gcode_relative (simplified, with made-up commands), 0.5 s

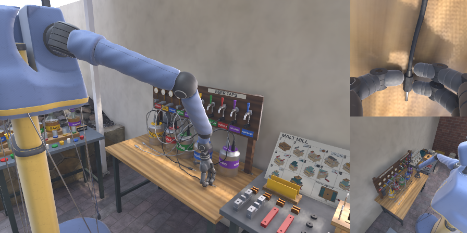R 727 -573 5, 8 -16 -98, 96 26 4, 13, tips 0 -19 159, 15 17 160, -15 17 160. Base. Camera -212 -1355 845, 61 73 -31, 77 -64 2

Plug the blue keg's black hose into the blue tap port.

G91 G1 X0.0 Y0.0 Z0.0 A0.0 B0.0 C0.0 S8.9
M100 (thumb) 0.0 -2.3 0.3
M100 (index) 0.0 -5.8 0.6
M100 (middle) 0.0 1.3 0.3
